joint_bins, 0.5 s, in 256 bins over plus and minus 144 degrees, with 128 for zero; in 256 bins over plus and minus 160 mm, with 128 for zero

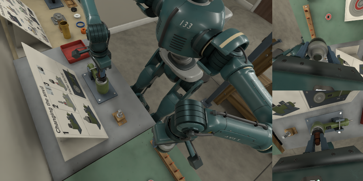R joints 101 24 -98 101 -81 84 -104, 427 -50 155, 0 0 -100, 1 -100 0, 18. L joints 97 73 -82 112 98 -103 105, 394 348 214, 0 0 -100, 91 -42 0, 58. Torso joints 400. Base. Camera 602 387 737, -37 -40 -83, -83 54 11

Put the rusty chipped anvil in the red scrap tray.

132 130 132 127 133 133 125 1 128 128 128 128 128 128 128 110 128 128 128 128
